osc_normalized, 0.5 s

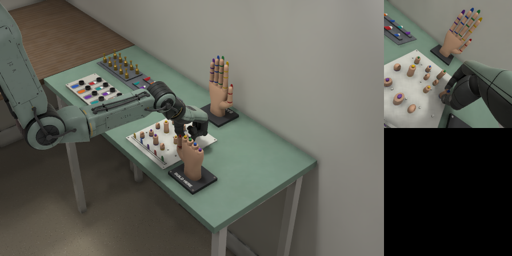R 593 117 40, 0 0 -100, 95 31 0, 2, tips 20 41 148, 21 73 150, 8 52 87, -13 48 77. Base. Camera 74 -1067 1066, 32 73 -60, 91 -41 0

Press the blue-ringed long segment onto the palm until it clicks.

[-0.003, -0.084, 0.203, 0.000, 0.000, 0.000, 1.00, -0.004, 0.014, -0.003, 0.001, -0.009, -0.002, 0.001, 0.005, -0.038, 0.000, 0.007, -0.028, 0.000, 0.000, 0.000]
